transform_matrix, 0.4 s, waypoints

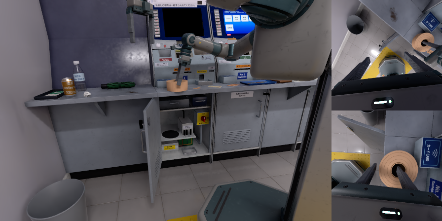R 584 -226 814, 20 17 -96, 64 -77 0, 76. L 627 23 1053, 0 0 -100, 0 -100 0, 128. Camera 23 676 986, 56 -76 -32, -81 -58 -4
right matrix: 0.744 0.638 0.201 0.584 0.615 -0.770 0.170 -0.226 0.263 -0.003 -0.965 0.814; gripper: 0.076
left matrix: 1.000 0.001 0.002 0.627 0.001 -1.000 0.000 0.023 0.002 0.000 -1.000 1.053; gripper: 0.128

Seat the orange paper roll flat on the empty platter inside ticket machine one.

right matrix: 0.748 0.631 0.206 0.586 0.610 -0.776 0.161 -0.225 0.261 0.005 -0.965 0.804
left matrix: 1.000 0.000 0.001 0.627 0.000 -1.000 0.000 0.024 0.001 0.000 -1.000 1.053
